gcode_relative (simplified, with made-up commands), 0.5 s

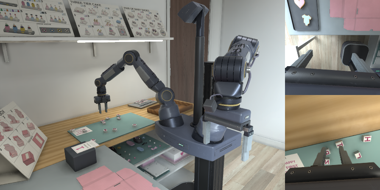R 341 -587 881, 0 0 -100, -100 6 0, 36. L 421 463 1052, 0 0 -100, 0 -100 0, 110. Base. Camera 902 755 1339, -55 -80 -23, -82 58 -4

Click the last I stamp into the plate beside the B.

T1 G91 G1 X115.8 Y26.7 Z0.0 A0.2 B-0.4 C14.8 S35.9
